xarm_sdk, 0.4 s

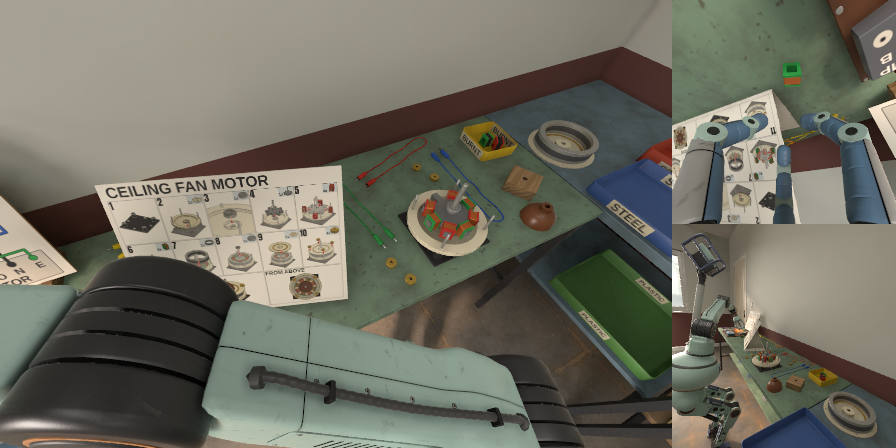R 357 508 131, 36 -32 -87, 91 33 25, 42, tips 0 -29 147, 25 15 146, -25 14 146. Base. Head -25 55. Camera 46 180 623, 52 -24 -82, -42 -91 0
arm.set_servo_cartesian([357.4, 507.6, 130.8, 163.7, 24.6, 103.2])
arm.set_gripper_position(251)
arm.move_thumb(0.0, -29.4, 146.5)
arm.move_index(25.2, 14.7, 146.4)
arm.move_middle(-24.7, 14.1, 146.3)
base.move(0.0, 0.0, 0.0)
head.move(-25.0, 54.9)

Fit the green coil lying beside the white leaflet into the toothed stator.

arm.set_servo_cartesian([354.0, 522.9, 87.9, 163.8, 26.0, 105.5])
arm.set_gripper_position(253)
arm.move_thumb(0.0, -29.2, 146.5)
arm.move_index(25.3, 14.7, 146.3)
arm.move_middle(-24.3, 14.1, 146.2)
base.move(-0.1, -0.2, 0.0)
head.move(-25.2, 54.9)
